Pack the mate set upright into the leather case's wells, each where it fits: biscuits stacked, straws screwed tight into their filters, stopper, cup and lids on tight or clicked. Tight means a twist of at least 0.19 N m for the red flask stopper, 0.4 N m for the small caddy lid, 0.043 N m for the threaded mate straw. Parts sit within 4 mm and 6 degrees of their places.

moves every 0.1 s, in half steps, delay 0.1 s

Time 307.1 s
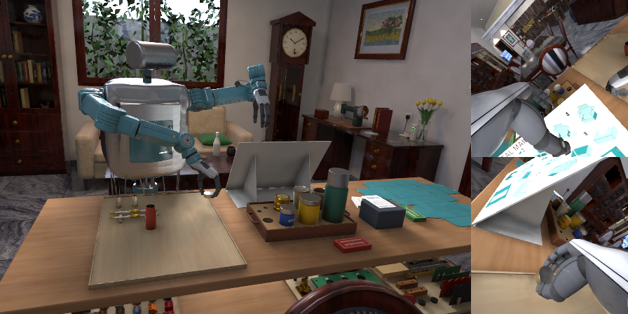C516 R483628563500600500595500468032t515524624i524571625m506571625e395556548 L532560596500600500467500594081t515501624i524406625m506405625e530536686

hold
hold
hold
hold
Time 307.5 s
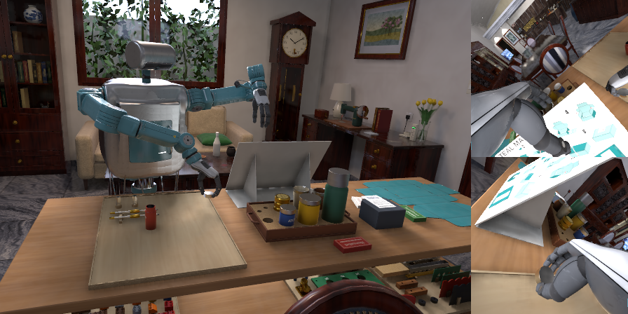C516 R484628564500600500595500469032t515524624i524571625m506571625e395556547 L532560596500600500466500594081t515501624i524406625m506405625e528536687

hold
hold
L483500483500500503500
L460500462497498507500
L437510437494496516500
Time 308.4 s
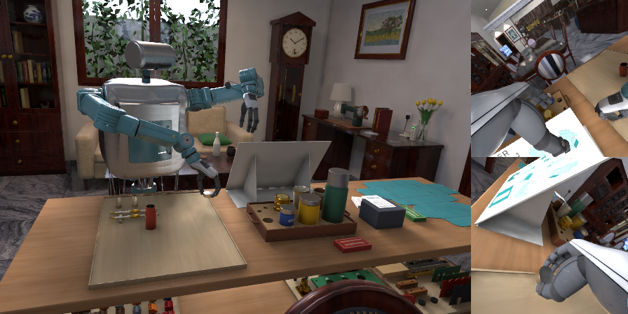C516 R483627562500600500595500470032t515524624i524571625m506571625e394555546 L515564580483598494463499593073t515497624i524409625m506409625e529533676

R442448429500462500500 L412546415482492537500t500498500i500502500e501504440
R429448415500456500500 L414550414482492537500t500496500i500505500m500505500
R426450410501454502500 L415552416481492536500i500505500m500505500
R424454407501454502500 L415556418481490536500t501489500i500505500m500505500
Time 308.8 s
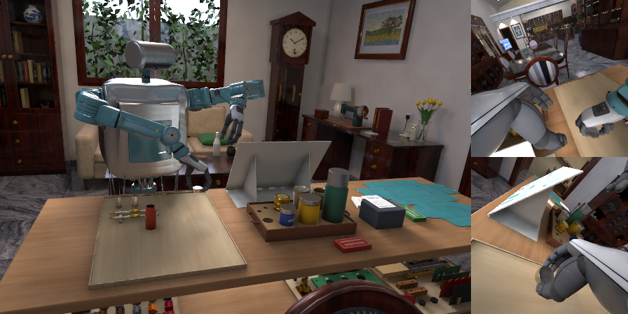C516 R472617549500600499600500493032t515524624i524571625m506571625e379547538 L496573562459589481457500590062t515490624i524413625m506414625e530533662

R424458407502454499500 L415560418481490536500t502473496i499512499m500511498
R423464405502454499500 L416564417481492536500t500502500i500501500m501500500
R424470407501454502500i498490498m501492498 L417566419478492535500
R429480415501456502500 L419570421478492535500m500495501
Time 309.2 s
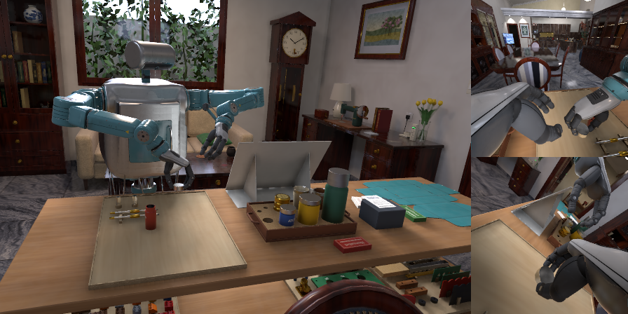C516 R456608530501600499597499525032t515524624i524571625m506571625e363550534 L478585544441574468452499588036t516474623i523423625m506423624e528542646

R438490427501462502500 L421576424478490535500e461632435
R445506436501468502500 L425582426478490535500
R454518447500474500500 L430584432477490533500
R470530465500484500500e517512503 L442584443481492528500
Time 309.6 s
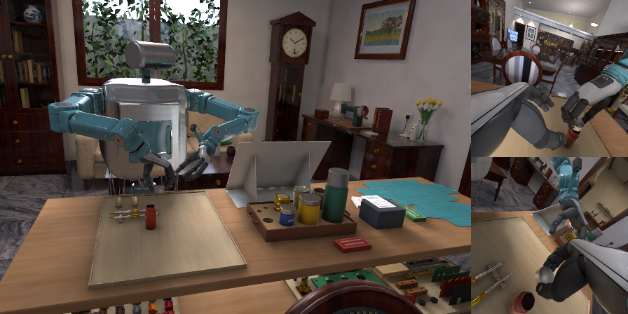C516 R443606514501600500586500550032t515524624i523570625m507571625e362554533 L461599527427552456448499585056t515489624i524418625m506418625e520567632

R486536483500492503500 L456582455484492522500
R495526493 L470576468487494517500
L480572480493494510500
L490562490
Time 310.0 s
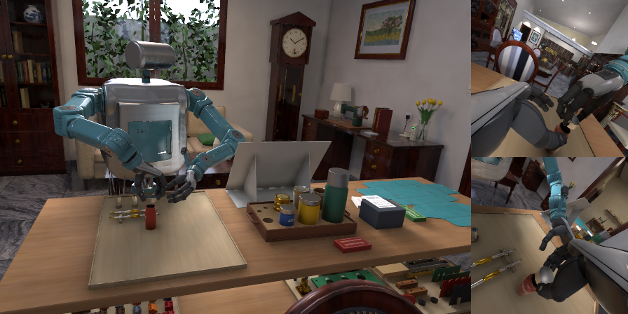C516 R439612509500600500582500557032t515524624i523570625m507571625e365557534 L450614517422533448444499583056t515489624i524418625m506418625e504592628

L495550496498498501500
L500530500
L502512499
hold
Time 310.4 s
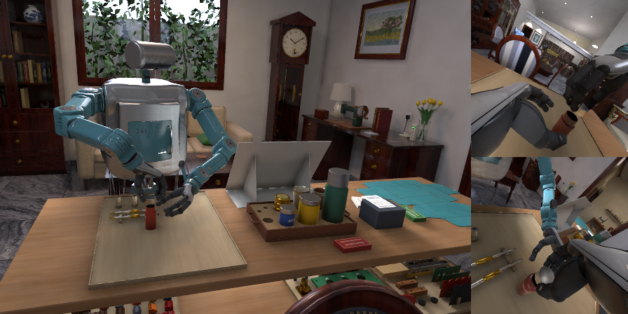C516 R439612509500600500582500557032t515524624i523570625m507571625e365557534 L449625516422531446443499582056t515489624i524418625m506418625e497600629

hold
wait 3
L501500502
hold
hold
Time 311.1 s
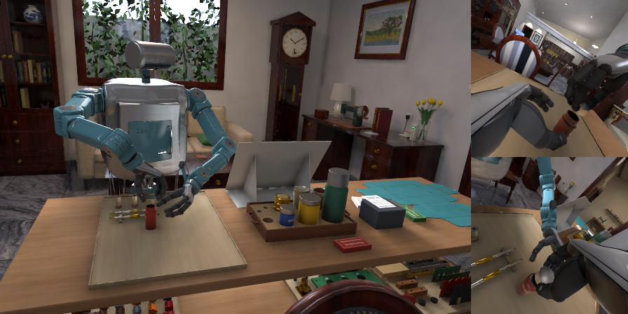C516 R439612509500600500582500557032t515524624i523570625m507571625e365557534 L449625516422531446443500582056t515489624i524418625m506418625e496600629

hold
L489504491
L477510485t500496500i500503500m500503500
L472512481i500501500m500501500
L477510485t500490499i500504499m500504499
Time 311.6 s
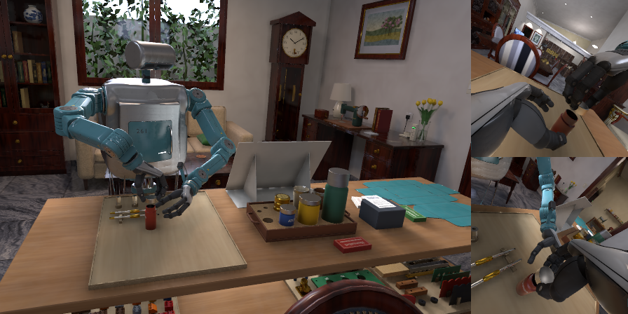C516 R439612509500600500582500557032t515524624i523570625m507571625e365557534 L447626514422531446443500582055t515488624i524419625m506418625e494601627

L481508487t500499500i500501500m500501500
L485506489t500493500i500504500m500504500
L489504491t500502501i500501501m500501501
L490504493t500495500i500503500m500502500
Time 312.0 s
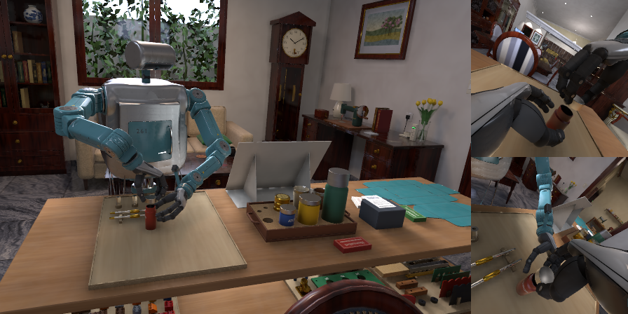C516 R439612509500600500582500557032t515524624i523570625m507571625e365557534 L443627511422531446443500582046t515482624i524422625m506421625e489602624

L490504493t500503500i500499500m501500500
L491504494i500499500m500501500
L493502497i500499500m500499500
Lm499500500
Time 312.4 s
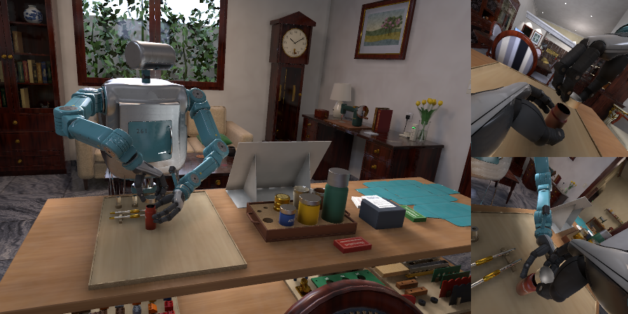C516 R439612509500600500582500557032t515524624i523570625m507571625e365557534 L440628510422531446443500582044t515482624i524423625m507423625e487602623

hold
Lt500497500i500503500m500503500
Lt500495500i500505500m500505500
Lt500495500i500505500m500505500
Lt500496500i500505500m500505500
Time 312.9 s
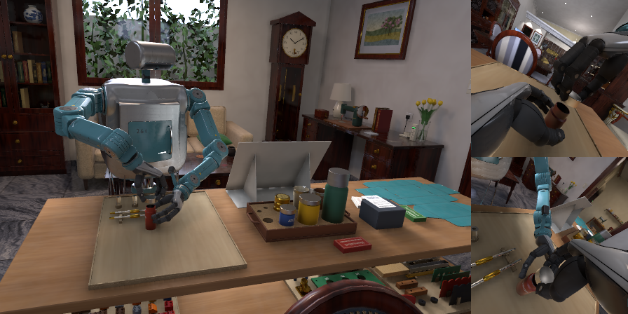C516 R439612509500600500582500557032t515524624i523570625m507571625e365557534 L440628510422531446443500582041t515481624i524425625m506425625e486602623

Lt500496500i500505500m500505500
Lt500496500i500505500m500505500
Lt500497499i500502499m500501499
Lt501488497i499504498m500504498
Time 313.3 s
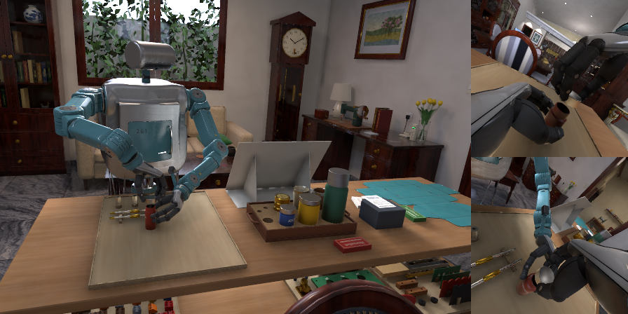C516 R439612509500600500582500557032t515524624i523570625m507571625e365557534 L440628510422531446443500582033t515478625i524430626m506430626e486602623

Lt501480495i499508498m500507497
Lt502479495i499510498m500509497
Lm500510497
Li499511498
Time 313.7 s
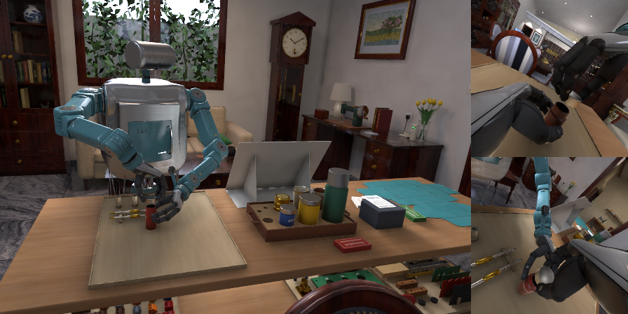C516 R439612509500600500582500557032t515524624i523570625m507571625e365557534 L440628510422531446443500582031t515476624i524430625m506430625e486602623

hold
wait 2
R500506500499500498500
R500514500
R500516500
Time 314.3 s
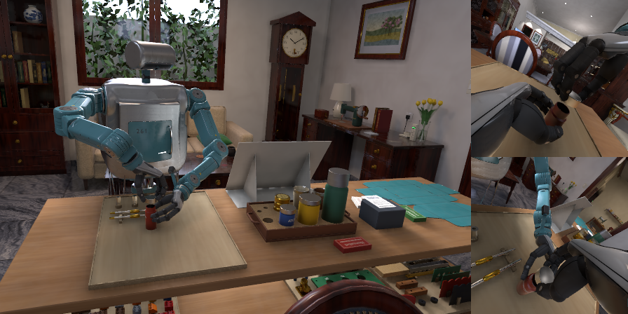C516 R439612509500600500582500557032t515524624i523570625m507571625e365557534 L440628510422531446443500582031t515476624i524431626m507430625e486602623

R501514502
R501510502
R500508500
R500510500
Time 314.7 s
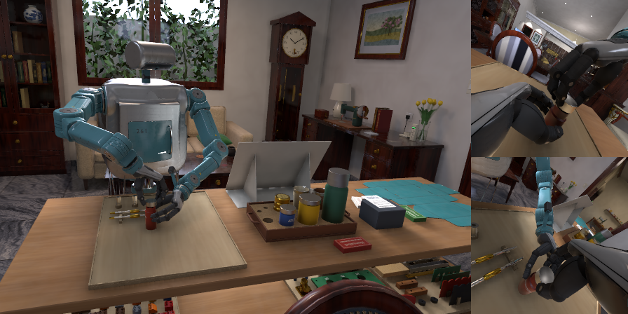C516 R439615509500600499582500557032t515524624i523570625m507571625e365559534 L440628510422531446443500582031t515476624i524431626m507430625e486602623

R500512500
R500512500
R499510498
R499510498
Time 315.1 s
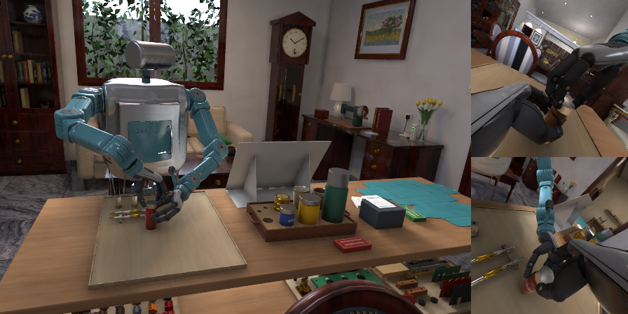C516 R439617509501600499582500557032t515524624i523570625m507571625e365560535 L440628510422531446443500582031t515476624i524431626m507430625e486602623

hold
R497510500
hold
hold
R497502500
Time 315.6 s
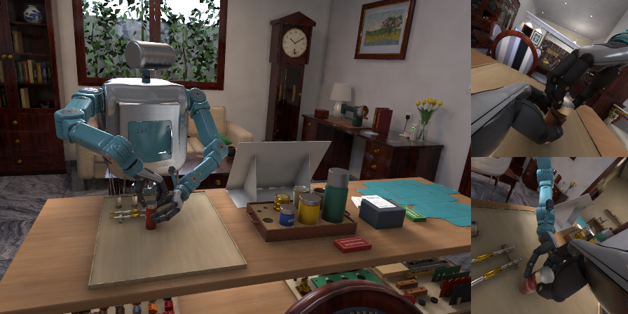C516 R439617509501600499582500557032t515524624i523570625m507571625e365560535 L440628510422531446443500582031t515476624i524431626m507430625e486602623

R497496500
R497496500
hold
R500502500
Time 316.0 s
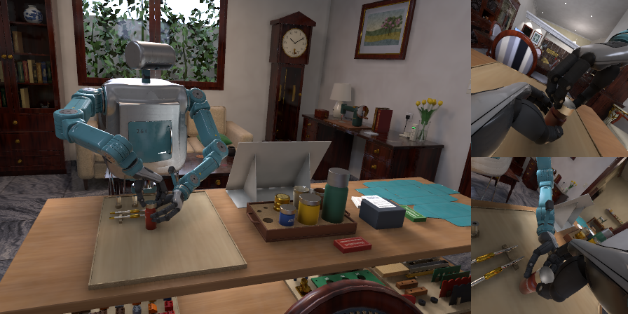C516 R439617509500600499582500557032t515524624i523570625m507571625e365560534 L440628510422531446443500582031t515476624i524431626m507430625e486602623

R500506500
R500508500
R500510500
hold
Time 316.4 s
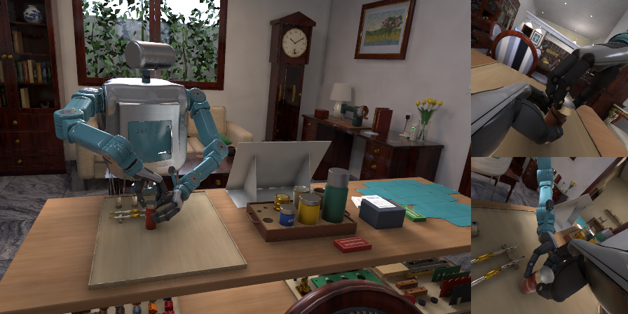C516 R439617509501600499582500557032t515524624i523570625m507571625e365560535 L440628510422531446443500582031t515476624i524431626m507430625e486602623

R497510500
hold
Rt503516496i499491498m499491497
hold
R499504498
R497498500
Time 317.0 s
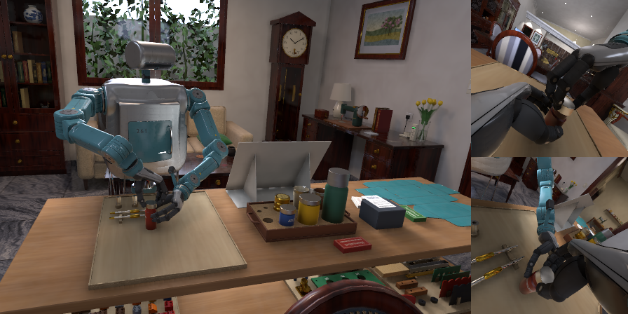C516 R439617509501600499582500557032t515524624i523570625m506571625e365560535 L440628510422531446443500582031t515476624i524431626m507430625e486602623

R497496500
hold
R500500500
R500504500
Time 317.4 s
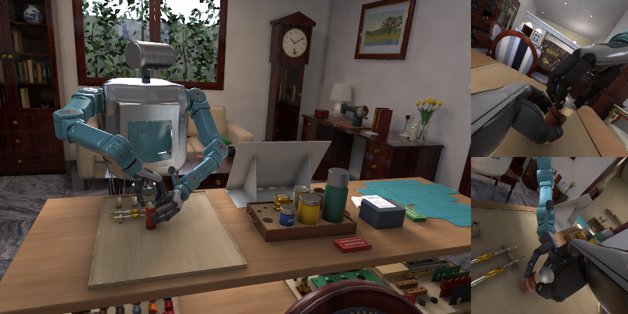C516 R438617509500600499582500557032t516524624i523570625m506571625e365560534 L440628510422531446443500582031t515476624i524431626m507430625e486602623

R500506500
R500508500t500516497
hold
R500504500 Lt503480495
